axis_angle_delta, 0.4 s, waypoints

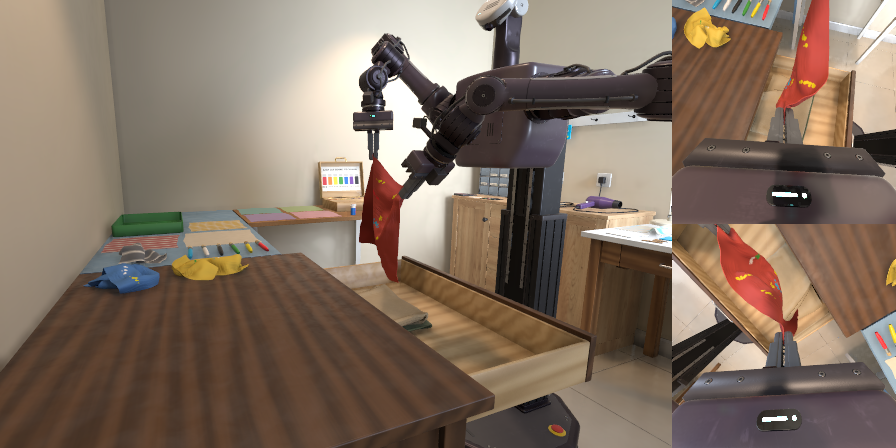R 434 -90 459, 1 7 -100, 84 -54 -3, 2. L 446 98 369, 15 -69 -71, -98 -19 -2, 2. Base. Camera 957 872 451, -38 -91 -17, -92 39 0

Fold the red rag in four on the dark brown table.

right position: -0.9 -1.0 -1.9; rotation: 0.42 -0.16 0.89 13.3; gripper: 0.0
left position: -1.2 1.2 1.4; rotation: 0.91 0.14 -0.39 10.3; gripper: 0.0
base: 0.0 0.0 0.0
